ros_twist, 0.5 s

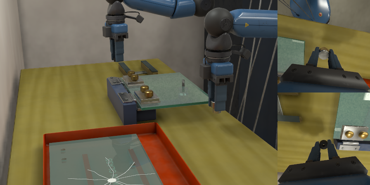R 491 -211 122, 0 0 -100, -24 97 0, 26. L 298 235 70, 0 0 -100, 0 100 0, 33. Base. Camera 747 1277 454, -21 -93 -30, -97 23 -3

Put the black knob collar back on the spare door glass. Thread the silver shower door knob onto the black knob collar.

right_twist: {linear: {x: -0.143, y: 0.171, z: 0.000}, angular: {x: 0.00, y: -0.01, z: 0.27}}
right_gripper: {position: 0.016}
left_twist: {linear: {x: 0.009, y: -0.013, z: 0.062}, angular: {x: 0.00, y: 0.00, z: 0.00}}
left_gripper: {position: 0.021}
cmd_vel: {linear: {x: 0.000, y: 0.000}, angular: {z: 0.000}}
